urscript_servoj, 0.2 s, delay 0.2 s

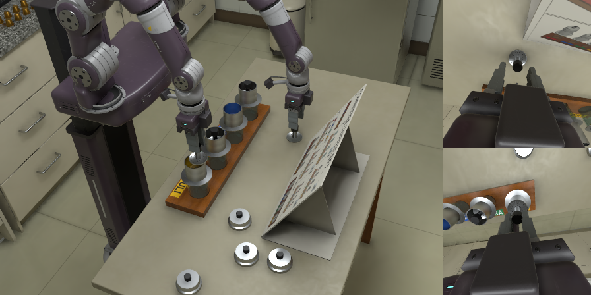R joints -1 3 35 117 0 25 1, 342 -184 210, 0 0 -100, 0 -100 0, 23. L joints -4 48 28 73 0 31 3, 507 160 74, -1 0 -100, 0 -100 0, 48. Torso joints 831. Base. Camera 892 -1071 1137, -35 65 -67, 91 42 -7
servoj([-0.0170, 0.0602, 0.6087, 2.0424, -0.0012, 0.4298, 0.0229]) # right
rq_move(192) # right
servoj([-0.0626, 0.8372, 0.4968, 1.2761, 0.0041, 0.5378, 0.0554]) # left
rq_move(126) # left
set_torso([0.831])
set_base([0.000, 0.000, 0.0000])

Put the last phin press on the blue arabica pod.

servoj([-0.0154, 0.0933, 0.6713, 2.0570, -0.0021, 0.3207, 0.0227]) # right
rq_move(224) # right
servoj([-0.0651, 0.8885, 0.5049, 1.2473, 0.0042, 0.5076, 0.0576]) # left
set_base([0.000, 0.000, 0.0001])
